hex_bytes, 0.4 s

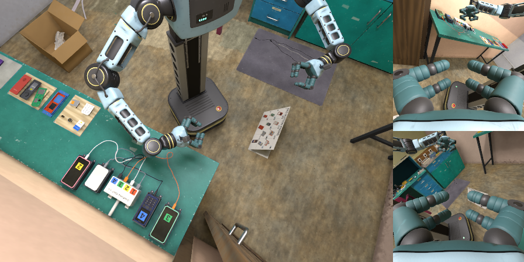R 20 785 281, 85 29 44, 29 46 -84, 26, tips 19 -21 109, 19 21 109, -19 20 109, -19 -21 109. L 423 784 498, -85 28 -45, -53 -46 71, 26, tips 19 21 109, 19 -21 109, -19 -21 109, -19 20 109. Base. Camera 1774, -1 95 32, 100 1 0

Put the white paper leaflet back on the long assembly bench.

7FD8037F9800800800C46800800800800800800800800800800800800804801807800800800C44800800800800800800800800800800800800B3EB7DAE9
